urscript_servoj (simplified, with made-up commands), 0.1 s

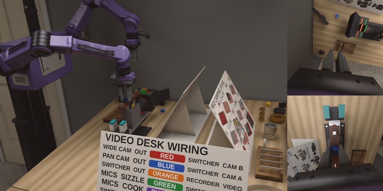R joints 115 11 50 69 104 84 100, 591 -79 228, 0 0 -100, -99 -15 0, 24. L joints 156 24 17 102 127 75 3, 500 250 322, 0 0 -100, 1 -100 0, 15. Torso joints 810. Base. Camera 1199 -1226 755, -38 85 -37, 92 38 -8
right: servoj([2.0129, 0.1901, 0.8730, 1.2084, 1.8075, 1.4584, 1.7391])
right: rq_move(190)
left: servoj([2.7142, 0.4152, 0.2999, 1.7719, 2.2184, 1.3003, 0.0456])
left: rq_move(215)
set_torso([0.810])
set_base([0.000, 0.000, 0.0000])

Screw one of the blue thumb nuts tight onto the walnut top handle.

right: servoj([2.0241, 0.1768, 0.8461, 1.2052, 1.8436, 1.4432, 2.4045])
right: rq_move(255)
left: servoj([2.7129, 0.4151, 0.3002, 1.7700, 2.2186, 1.3011, 0.0445])
set_base([0.000, 0.000, 0.0002])
